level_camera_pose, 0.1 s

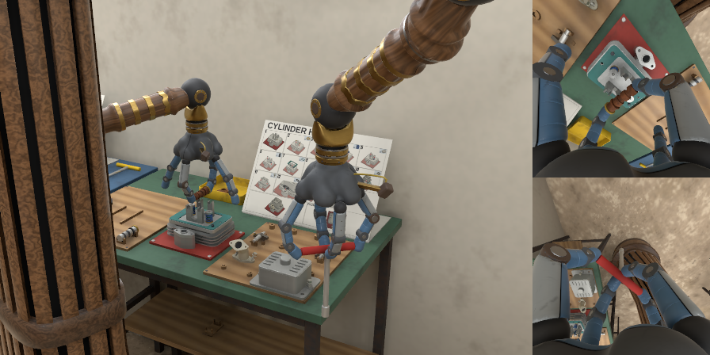R 119 568 1083, 0 100 0, -97 0 -23, 103, tips 0 -61 178, 14 0 178, 0 61 178, -13 0 178. L -187 677 1622, 0 100 0, -48 0 -88, 62, tips 0 40 178, 115 0 177, 0 -42 178, -121 0 175. Base. Camera 807, 0 36 93, 100 0 0
R530642521500600500403500477103t500500500i500500500m500500500r500500500 L453669655500600500452500412062t500500500i500500500m500500500r500500500 B500500500

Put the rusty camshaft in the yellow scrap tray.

R530642521500600500403500477088t501530491i465500473m503459486r533500476 L453664656500600500452500412048t500492497m500512496
